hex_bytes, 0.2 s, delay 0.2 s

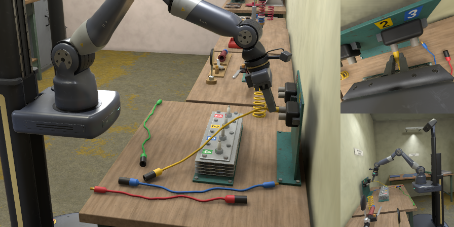R 293 470 1240, 35 93 -8, -21 0 -98, 14. Base. Camera 659, 0 37 93, 100 0 0

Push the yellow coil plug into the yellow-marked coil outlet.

7BD8087DA80C7BF802FFF800800800
